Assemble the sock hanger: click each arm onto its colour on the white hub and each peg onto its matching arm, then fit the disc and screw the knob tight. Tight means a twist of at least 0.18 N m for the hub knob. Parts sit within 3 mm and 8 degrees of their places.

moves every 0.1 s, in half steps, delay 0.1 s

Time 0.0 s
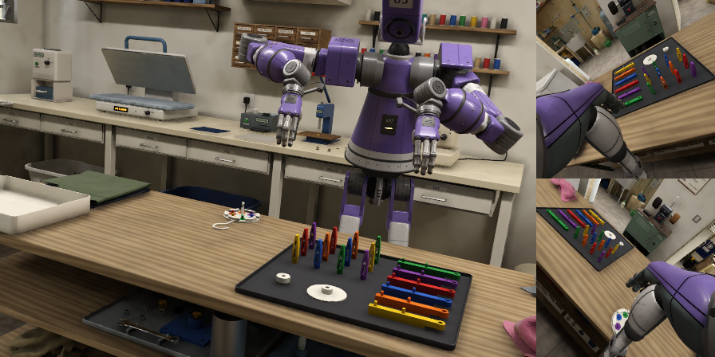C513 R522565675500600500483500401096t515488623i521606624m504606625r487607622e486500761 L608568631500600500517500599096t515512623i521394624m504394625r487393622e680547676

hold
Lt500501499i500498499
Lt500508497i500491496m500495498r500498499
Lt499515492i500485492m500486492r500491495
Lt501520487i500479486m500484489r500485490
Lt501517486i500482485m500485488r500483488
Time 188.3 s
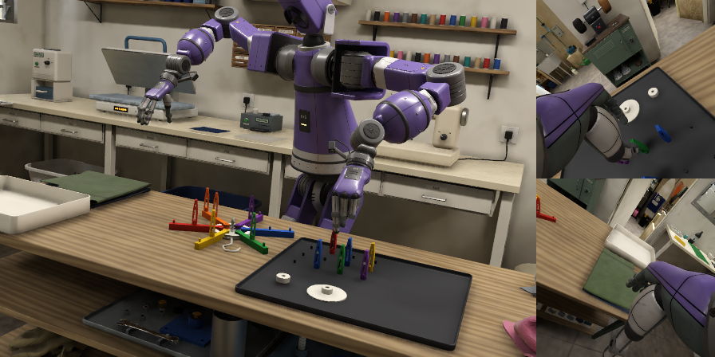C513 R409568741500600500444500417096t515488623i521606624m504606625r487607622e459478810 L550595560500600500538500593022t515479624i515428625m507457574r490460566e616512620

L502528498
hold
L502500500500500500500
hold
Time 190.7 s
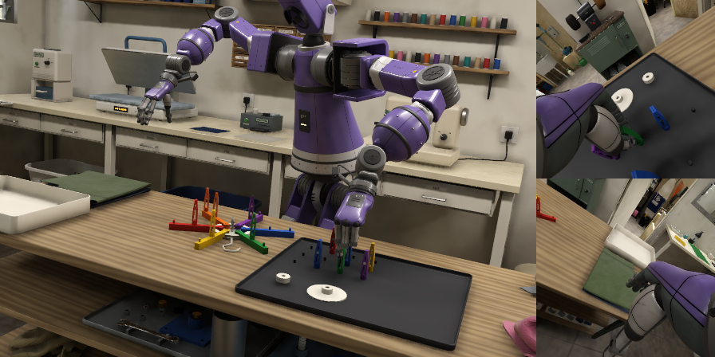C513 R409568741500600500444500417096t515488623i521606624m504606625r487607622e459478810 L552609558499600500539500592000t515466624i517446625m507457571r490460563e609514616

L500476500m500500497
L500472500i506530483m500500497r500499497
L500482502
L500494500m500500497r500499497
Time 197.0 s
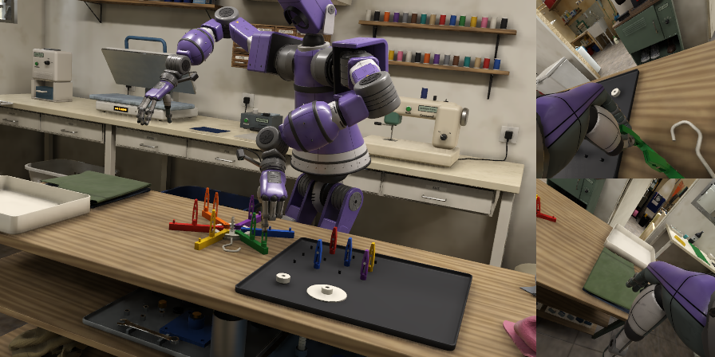C513 R409568741500600500444500417096t515488623i521606624m504606625r487607622e459478810 L507606584499600495486505599000t514465623i516445625m507456563r490462559e569522604

L500488500
hold
hold
hold
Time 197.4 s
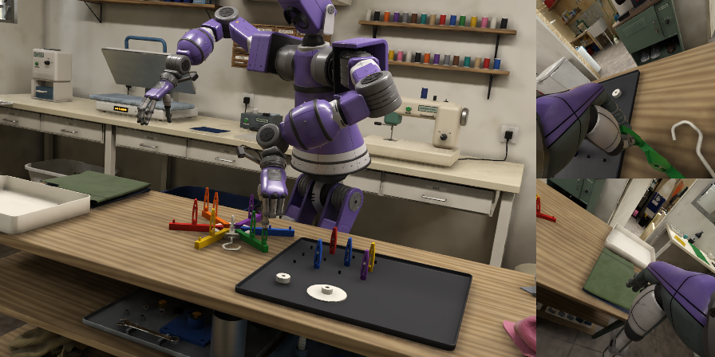C513 R409568741500600500444500417096t515488623i521606624m504606625r487607622e459478810 L507604584500600495486505599000t514466623i516446625m507456563r490462559e570521604

L500504498t503477491i504523489
L500508500t501492498i501508497
L500506500t500501500i500499500
L500502500t500501500
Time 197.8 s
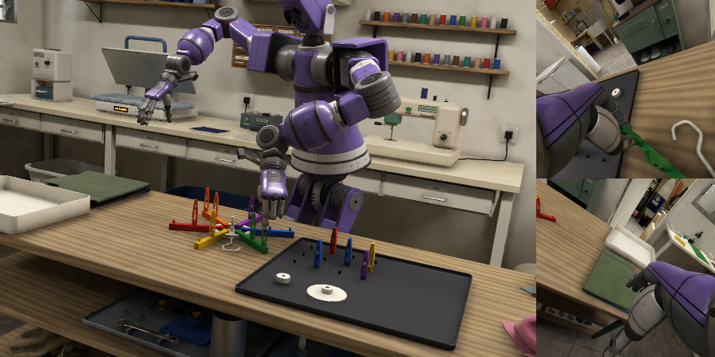C513 R409568741500600500444500417096t515488623i521606624m504606625r487607622e459478810 L507605584500600495486505599002t514466624i516444626m507456563r490462559e570521604

L502498500t500502500i500499500
L502494500i500498500
L500476500t501505499i499493499m500500502r500500501
L500458500t501510500i499487499m500501505r500499504
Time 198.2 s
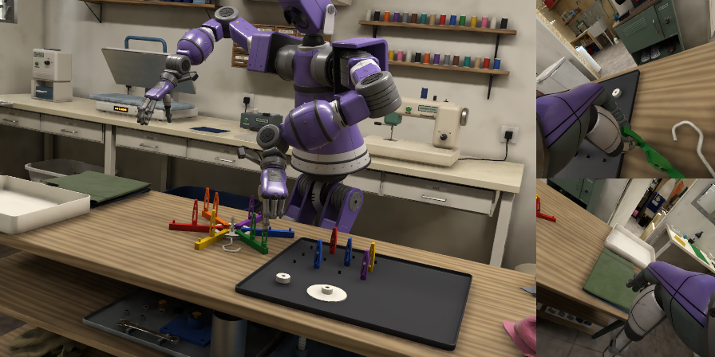C513 R409568741500600500444500417096t515488623i521606624m504606625r487607622e459478810 L508604584500600495486505599005t514469624i516442626m507456563r490462559e570521604

L509450497500504500500t501510501i499487500m500501504r500499504
L521452494500506500500t500505501m500501507r500498504
L547464488502512498500t500502500m500500506r500498503e562474507
L572478480502518498500r500499503e591476516
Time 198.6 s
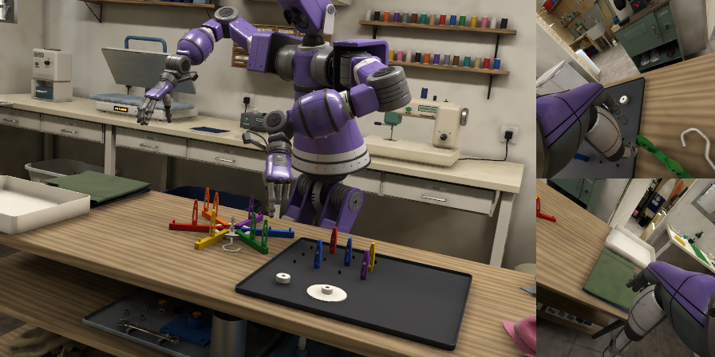C513 R409568741500600500444500417096t515488623i521606624m504606625r487607622e459478810 L511594583499600495490505599021t514479624i515429625m507457570r490461564e576517604

L592490473502522500500m499499502
L604498471502524500500
L607498470502526500500m500500501
L604500471502526498500
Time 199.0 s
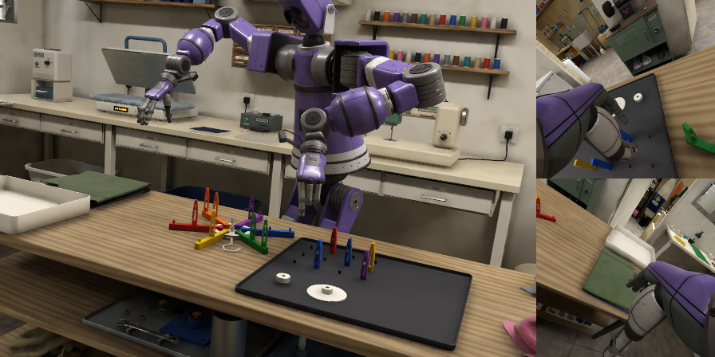C513 R409568741500600500444500417096t515488623i521606624m504606625r487607622e459478810 L531592578499600497506503600022t515479624i515428625m506456573r490460566e599513610

L604500471502526498500
L603500469502526498500
L605500469502526500500e574492567
L598504472502524500500e557492559
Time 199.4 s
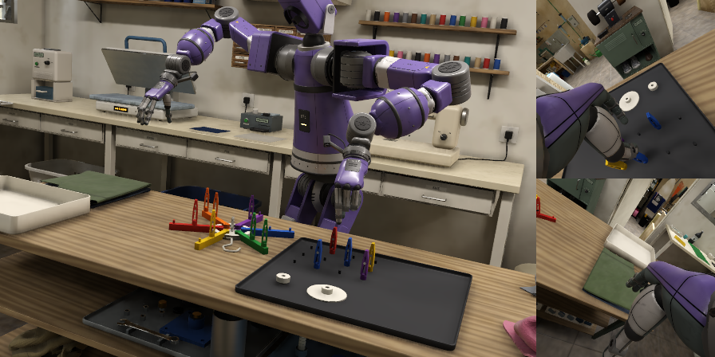C513 R409568741500600500444500417096t515488623i521606624m504606625r487607622e459478810 L554592571500600499526501597022t515479624i515428625m506457574r490460566e620511623

L583512476502520498500e534492538
L564522481500516498500
L537534488500510500500
L517540495
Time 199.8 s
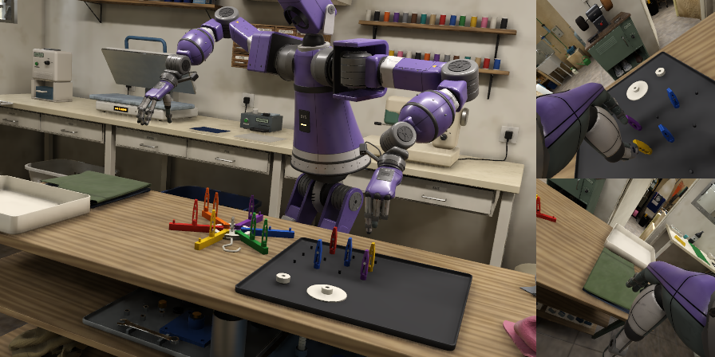C513 R409568741500600500444500417096t515488623i521606624m504606625r487607622e459478810 L570595567500600499539501592022t515479624i515428625m506457574r490460566e628509632

L504528499
L500508500500500500500
hold
hold
L498516500t501498501i500503500
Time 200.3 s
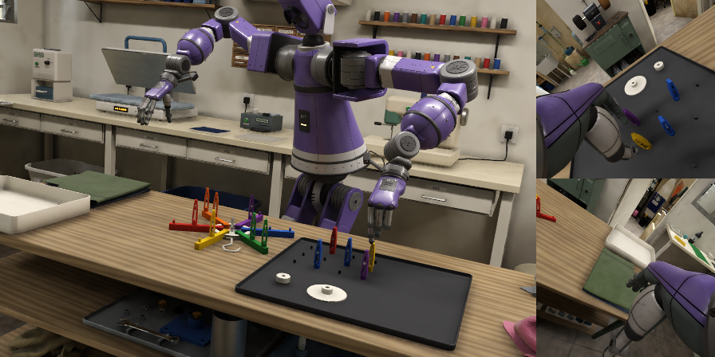C513 R409568741500600500444500417096t515488623i521606624m504606625r487607622e459478810 L571600566500600500540500592022t515479624i515428625m506457574r490460566e627510631

L498532500t501496501i500505500
L500536500t500495500
L500532500t500494500i500505500
L500524502t500495500i500505500
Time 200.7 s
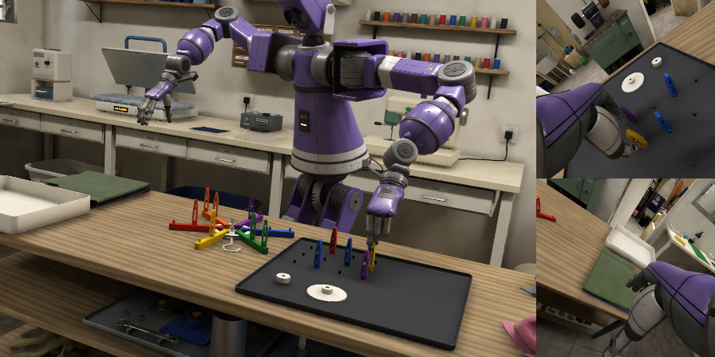C513 R409568741500600500444500417096t515488623i521606624m504606625r487607622e459478810 L571605566500600500540500592016t515475625i515432626m506457574r490460566e625511628

L500516502t500495500i500505500
L500508500t500495500i500506500
Lt500495500i500506500
Lt500495500i501506500
